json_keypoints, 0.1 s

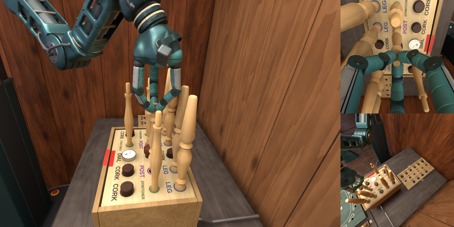R 515 -363 400, 0 0 -100, -88 48 0, 5, tips 0 -11 152, 8 5 152, -10 6 152. Base. Camera 486 -723 557, 16 88 -44, 99 -14 8
{"arm": {"points": [515.4, -363.3, 519.8, 526.2, -368.7, 399.7, 504.6, -357.1, 399.8], "thumb": [0.0, -10.8, 151.7], "index": [8.2, 4.8, 152.1], "middle": [-9.9, 5.7, 152.0]}, "base": [0.0, 0.0, 0.000]}

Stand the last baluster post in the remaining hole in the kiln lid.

{"arm": {"points": [515.2, -362.4, 510.6, 527.6, -368.8, 390.6, 502.8, -355.4, 390.7], "thumb": [0.0, 7.2, 140.9], "index": [-14.5, -8.5, 134.5], "middle": [12.1, -8.3, 136.0]}}
